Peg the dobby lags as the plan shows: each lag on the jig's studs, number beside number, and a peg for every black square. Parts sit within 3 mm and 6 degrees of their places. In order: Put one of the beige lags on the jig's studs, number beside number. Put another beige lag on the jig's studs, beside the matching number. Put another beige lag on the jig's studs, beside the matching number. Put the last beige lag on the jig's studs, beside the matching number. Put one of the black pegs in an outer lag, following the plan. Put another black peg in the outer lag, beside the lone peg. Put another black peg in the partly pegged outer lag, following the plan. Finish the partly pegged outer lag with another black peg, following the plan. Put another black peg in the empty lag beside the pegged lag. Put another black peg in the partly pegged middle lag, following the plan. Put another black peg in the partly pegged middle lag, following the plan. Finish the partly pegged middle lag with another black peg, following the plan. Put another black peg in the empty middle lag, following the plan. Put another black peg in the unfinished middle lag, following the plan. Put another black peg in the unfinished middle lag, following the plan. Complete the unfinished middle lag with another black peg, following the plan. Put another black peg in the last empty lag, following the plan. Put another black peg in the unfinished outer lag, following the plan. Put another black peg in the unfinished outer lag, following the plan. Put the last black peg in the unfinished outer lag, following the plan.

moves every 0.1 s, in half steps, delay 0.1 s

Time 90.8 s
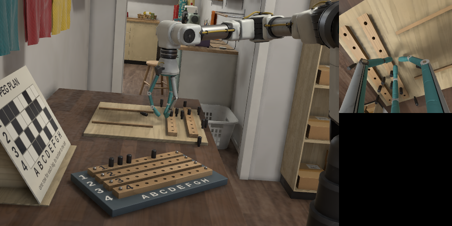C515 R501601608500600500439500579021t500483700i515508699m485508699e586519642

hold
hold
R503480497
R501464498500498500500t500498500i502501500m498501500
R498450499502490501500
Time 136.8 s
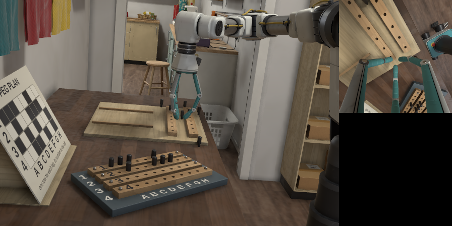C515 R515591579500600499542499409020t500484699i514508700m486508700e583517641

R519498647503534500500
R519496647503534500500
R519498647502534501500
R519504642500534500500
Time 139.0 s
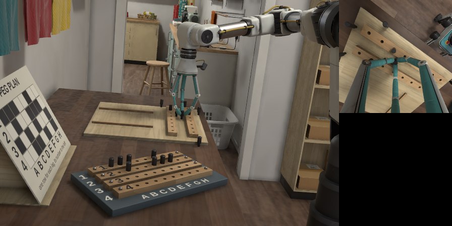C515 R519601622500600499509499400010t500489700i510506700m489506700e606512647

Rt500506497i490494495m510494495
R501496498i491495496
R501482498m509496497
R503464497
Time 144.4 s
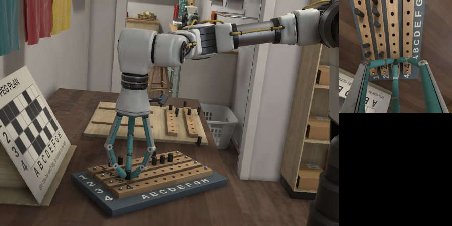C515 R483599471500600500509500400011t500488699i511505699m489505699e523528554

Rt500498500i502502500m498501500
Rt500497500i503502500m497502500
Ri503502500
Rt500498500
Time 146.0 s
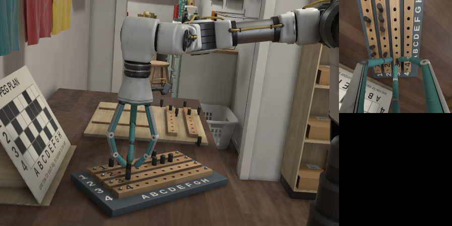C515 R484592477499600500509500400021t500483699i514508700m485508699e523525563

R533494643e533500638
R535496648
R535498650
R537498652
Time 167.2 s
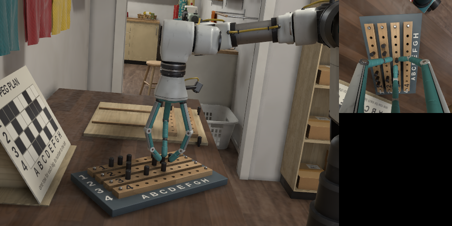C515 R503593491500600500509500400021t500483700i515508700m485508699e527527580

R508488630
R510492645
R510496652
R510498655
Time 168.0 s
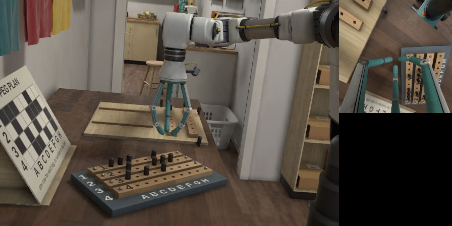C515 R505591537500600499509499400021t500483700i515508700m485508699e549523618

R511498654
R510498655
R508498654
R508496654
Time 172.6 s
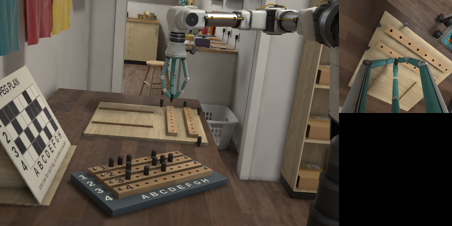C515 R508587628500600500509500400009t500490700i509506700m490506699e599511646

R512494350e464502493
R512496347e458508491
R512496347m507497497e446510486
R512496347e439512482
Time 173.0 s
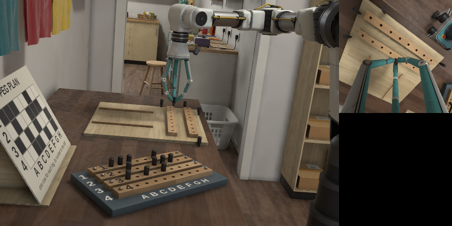C515 R510587606500600500509500400009t500490700i509506700m490506699e592512644

R512498347
R510498349
R513498349
R513498349
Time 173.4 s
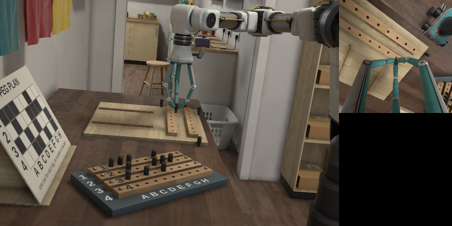C515 R512586582500600500509500400009t500490700i510506700m491506699e580515640

R513498349
R512498347e405516448
R512498347e401514440
R512496347e399516430
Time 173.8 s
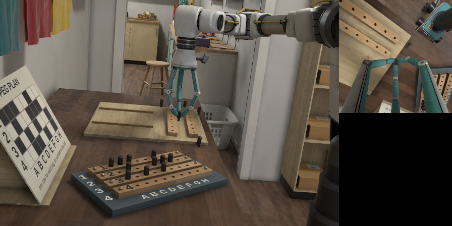C515 R514587559500600500509500400009t500490700i510506700m491506699e565518632

R512496347
R512496347
R513498349
R513498349
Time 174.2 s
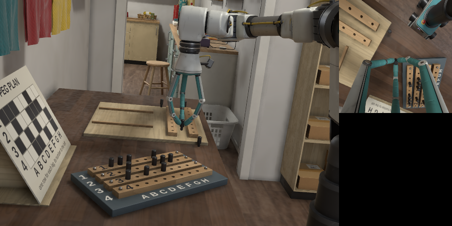C515 R515586536500600500509500400009t500490700i510506700m491506699e548521617

R513498349
R512500353
R510504359e430510385
R510512380
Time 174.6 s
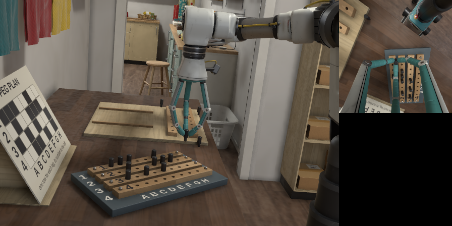C515 R517587513500600500509500400009t500490700i510506700m491506699e535524599

R508520413
R507526446
R504526474
R502520488
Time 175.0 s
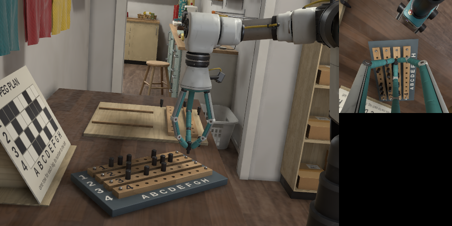C515 R518590499501600500509500400009t500490700i510506700m491506699e530526589

R503514497
hold
hold
R501500498
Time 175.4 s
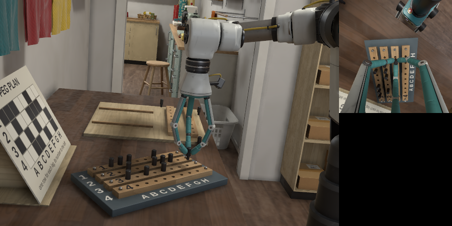C515 R518592499500600500509500400009t500490700i510506700m491506699e531527589

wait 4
R501500498
hold
hold
R504504498
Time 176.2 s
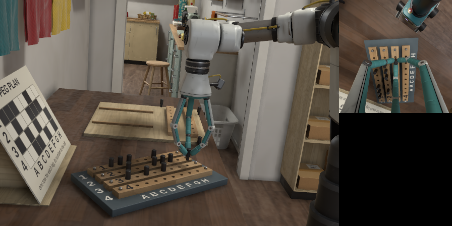C515 R518593499500600500509499400009t500490700i510506700m491506699e531527589

R504510498
R503514500
R503516500
R501518498
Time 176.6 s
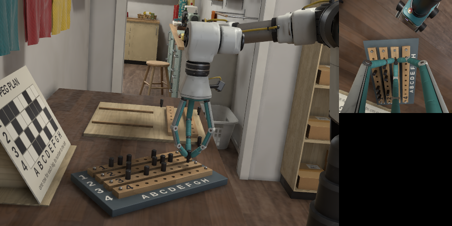C515 R519595499500600500509499400009t500490700i510506700m491506699e531529589

R501520498
R501522498
R503522500t500504499i495495498m505498499
R503516500t500501499i498498499m502499499
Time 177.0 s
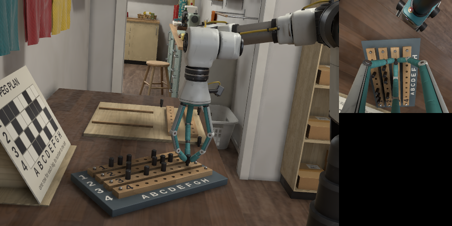C515 R519598499500600500509500400009t500490700i510506700m491506699e532531589

Rt500499500i500501500m499500500
Rt500499500i501501500m499501500
R503500497t500498500i502501500m498501500
Rt500498500i502501500m498501500
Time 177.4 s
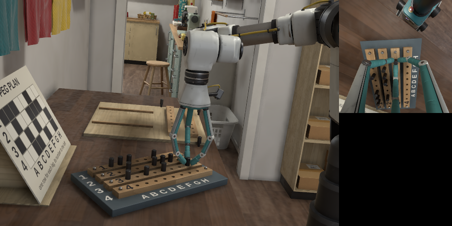C515 R519599499500600500509500400012t500488700i511507700m489507699e532531590

Rt500494500i504502500m496502500
hold
Rm498501500
Ri500500499
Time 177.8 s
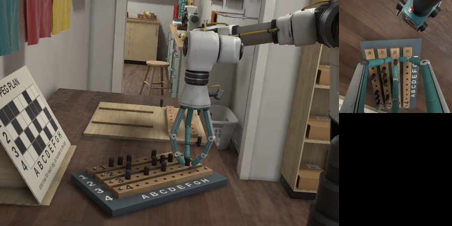C515 R519599499500600500509499400021t500483700i514509699m485509699e532531590

hold
Rt500501500
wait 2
R501482498
R502466501
R502454510
R505454528
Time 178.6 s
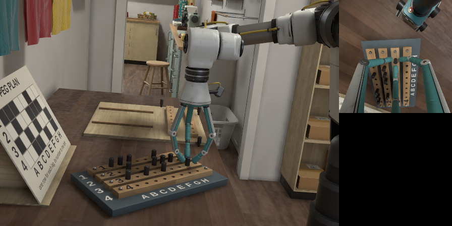C515 R519596499500600499509499400021t500483700i514509699m485509699e532529590

R511464562
R515474594
R520486622
R523492637
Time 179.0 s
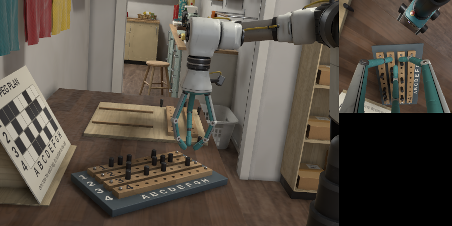C515 R520591511500600499509499400021t500483700i514509699m485509699e537526602

R523496643
R523498646e608474623
R522498647
R524498648
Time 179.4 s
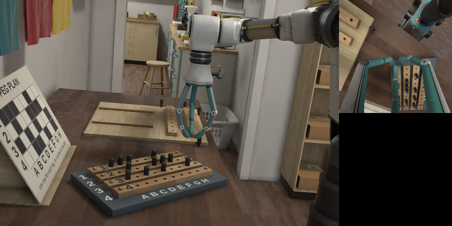C515 R523591534500600499509499400021t500483700i514509699m485509699e553523621

R522498647
R524498648
R525498647
R525498647
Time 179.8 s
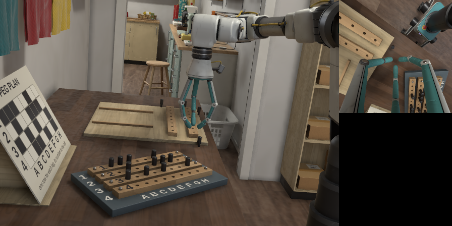C515 R526591558500600499509499400021t500483700i514509699m485509699e573519636

R524496648
R522496647
R522496647
R522498647
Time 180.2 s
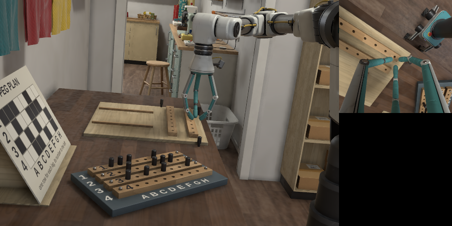C515 R529591581500600499509499400021t500483700i514509699m485509699e594514645

R524498648
R524498648
R524496648
R524496648
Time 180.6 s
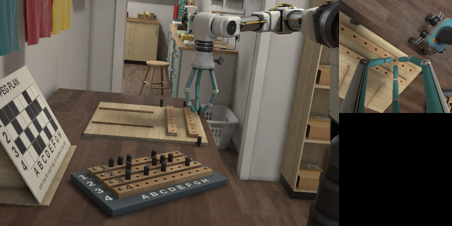C515 R531591604500600499509499400021t500483700i514509699m485509699e612508648

R524496648
R522498647
R522504642e555486497
R521512630e544494498
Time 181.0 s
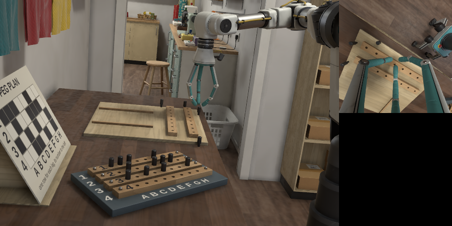C515 R534592628500600499509499400021t500483700i514509699m485509699e623504648

R517530601
R511544567
R507550535
R504546514
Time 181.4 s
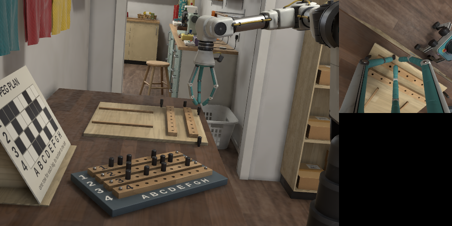C515 R536597641500600499509499400021t500483700i514509699m485509699e626504647

R503530503
hold
hold
hold
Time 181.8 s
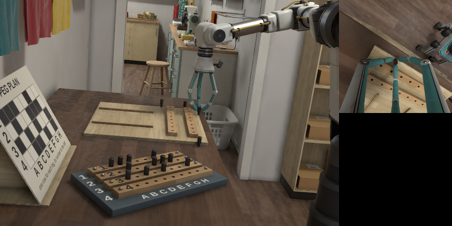C515 R536602642500600500509500400021t500483700i514509699m485509699e625505647

hold
Rt500504499i499499500m502499500
Rt500506499i497497500m503498500
Rm503498500
Rt500504500i497498500m503498500
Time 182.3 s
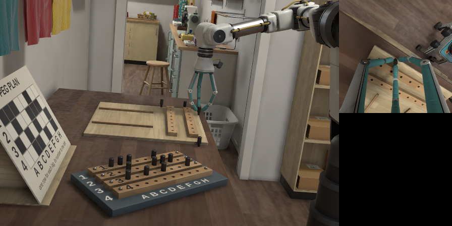C515 R536602642500600500509500400014t500488699i513507699m488508699e625505647

Rt500504500i496498500m503498500
Rm504498500
Rt500501499i498499499m502499499
Rt500504498i493496497m507496497
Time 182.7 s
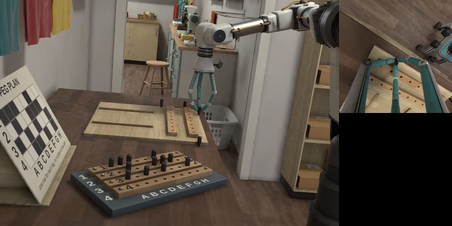C515 R536602642500600500509500400010t500491699i511506700m489507700e625505647

R500494497t500506497i492495496m509495496
R501482496t500506498m508495497
R501464496
R499440492
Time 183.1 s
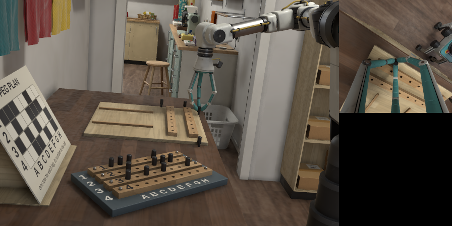C515 R536601642500600500509500400008t500491698i510505699m490506699e625504647

R496424480
R485424456m508496497
R474436426
R462458397
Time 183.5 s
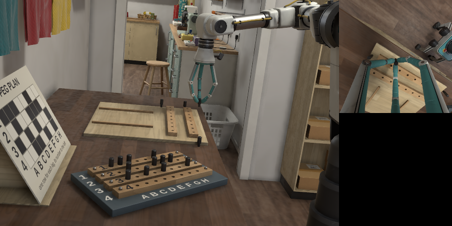C515 R535590638500600500509500400008t500491698i510505699m490506699e625504647

R454478377
R452490365
R450496358
R453498355
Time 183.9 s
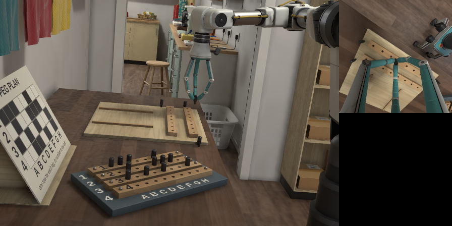C515 R528587620500600500509500400008t500491698i510505699m490506699e613507648

R454498353
R457496353e397526486
R460496353e392526479
R462496353e387522472
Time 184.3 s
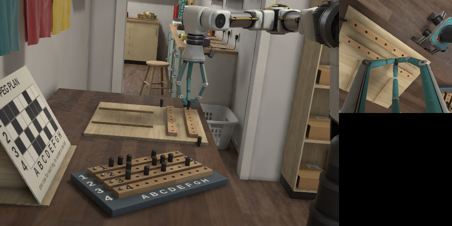C515 R521587597500600500509500400008t500491698i510505699m490506699e596512645

R465498352e384524464
R466498351e382522457
R469496351
R472498350
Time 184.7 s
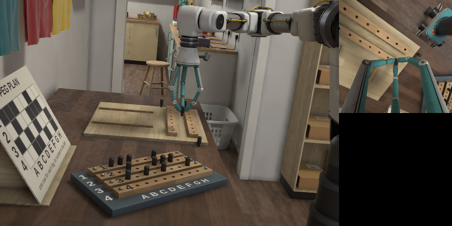C515 R515587575500600500509500400008t500491698i510505699m490506699e577516638

R473498349
R475498350
R476496349
R476496349e392516408
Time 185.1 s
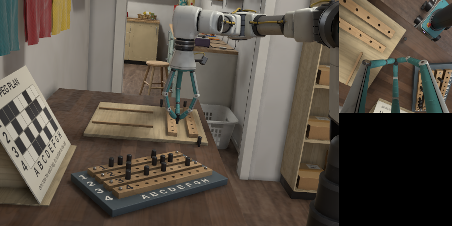C515 R511587552501600500509500400008t500491698i510505699m490506699e558520626

R479496348e397512402
R479498348e404510397
R479498348
R479498348
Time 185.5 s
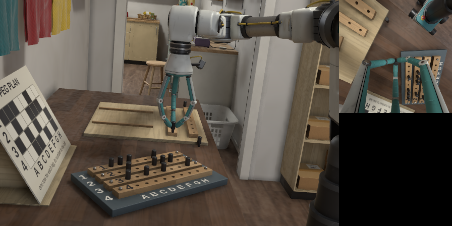C515 R508587528501600500509500400008t500491698i510505699m490506699e541521609

R478498350
R478498350
R478498350
R479496348
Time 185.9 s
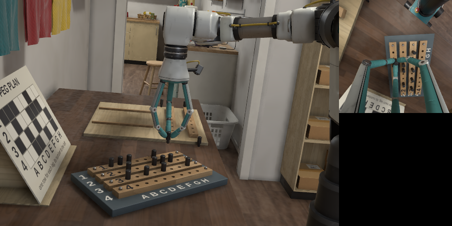C515 R504587505501600500509500400008t500491698i510505699m490506699e530523589

R478498350
R480500357e462496368
R481506368e472496379
R487516397
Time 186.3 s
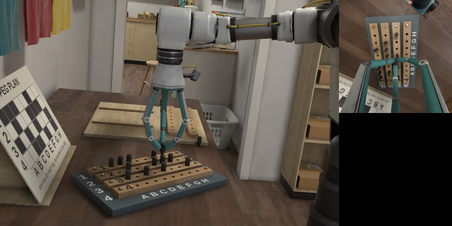C515 R501587483501600500509500400008t500491698i510505699m490506699e523522568

R491526430
R497528463
R499524483
R501516493
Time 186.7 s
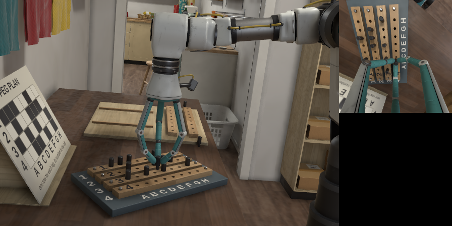C515 R499591471501600500509500400008t500491698i510505699m490506699e523524560

R501510496
hold
R501502498
hold
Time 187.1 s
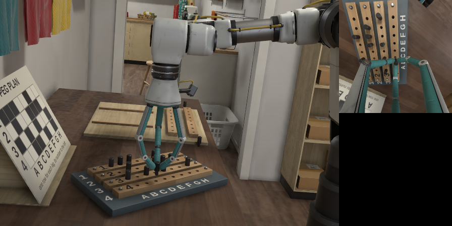C515 R499593471500600500509500400008t500491698i510505699m490506699e523525560

Rt500504499m509496497
hold
hold
R504504501496500502500
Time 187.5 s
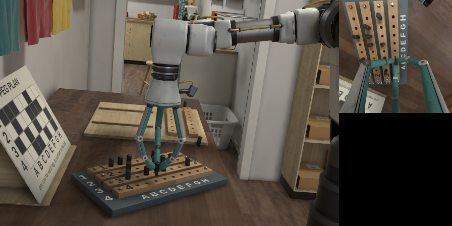C515 R499593471500600500509499400009t500491699i510505699m490506699e523525560

R505508504492500504500
R505512507488500505500
R505512507488500505500
R502510504489500504500
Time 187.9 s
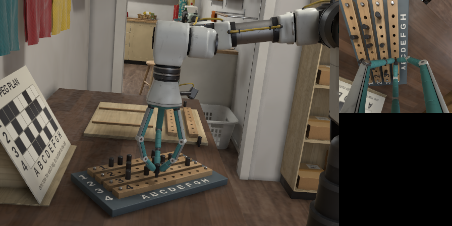C515 R499594472498600494509495401009t500491699i510505699m490506699e524527565

hold
hold
hold
hold
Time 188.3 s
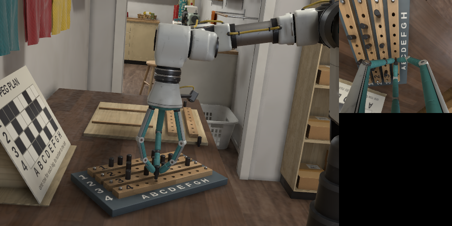C515 R499595472498600491509492401009t500491699i510505699m490506699e524529567

R503500497506500500500
R501498496511500496500
R501498493514500493500
R501498493514500493500
hold
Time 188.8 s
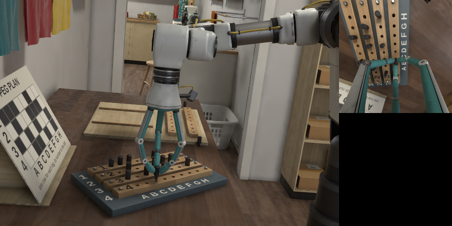C515 R499595472500600497509497400009t500491699i510505699m490506699e523527562

R501498498507500498500
R501498498
hold
hold
